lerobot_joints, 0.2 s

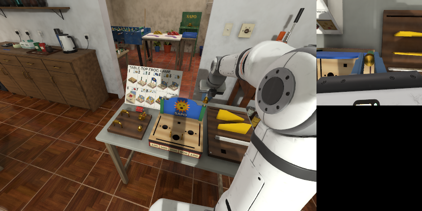R joints 1 8 104 1 47 -1, 590 -6 206, 35 1 -94, -1 -100 -1, 23. Torso joints 365. Base. Camera 8 163 603, 76 12 -63, 16 -99 0
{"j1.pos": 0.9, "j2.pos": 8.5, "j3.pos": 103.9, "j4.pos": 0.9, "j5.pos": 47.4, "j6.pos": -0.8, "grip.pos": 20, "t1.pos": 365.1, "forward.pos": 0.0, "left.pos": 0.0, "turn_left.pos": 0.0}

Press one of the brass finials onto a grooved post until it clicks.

{"j1.pos": 0.9, "j2.pos": 8.9, "j3.pos": 104.6, "j4.pos": 0.3, "j5.pos": 46.2, "j6.pos": -0.3, "grip.pos": 0, "t1.pos": 365.2, "forward.pos": 0.1, "left.pos": 0.0, "turn_left.pos": 0.0}
